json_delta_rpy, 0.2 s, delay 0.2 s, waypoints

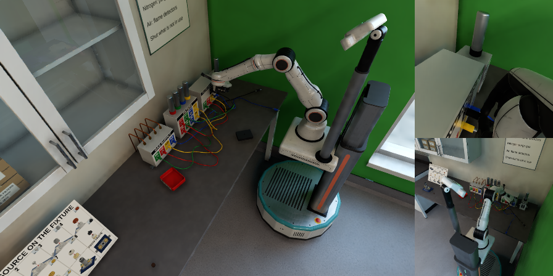R 756 -60 946, 34 0 -94, 0 -100 0, 0, tips 24 55 155, 27 76 157, 9 62 98, -14 58 88, -31 57 79. Base. Camera -7 1182 2049, 39 -55 -73, -86 -51 -7

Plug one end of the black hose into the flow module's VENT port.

{"arm": {"position": {"x": -1.5, "y": 1.8, "z": 9.7}, "rotation": {"roll": -0.2, "pitch": 0.1, "yaw": 0.0}, "grip": 0.05, "thumb": {"thumb_x": -0.3, "thumb_y": -10.7, "thumb_z": 0.2}, "index": {"index_x": -2.4, "index_y": 14.1, "index_z": -0.2}, "middle": {"middle_x": 0.0, "middle_y": 0.1, "middle_z": 3.3}, "ring": {"ring_x": 0.0, "ring_y": -1.0, "ring_z": 2.1}, "little": {"little_x": 0.8, "little_y": 0.0, "little_z": 2.1}}, "base": {"forward": -0.7, "left": 0.1, "turn_left": 0.0}}
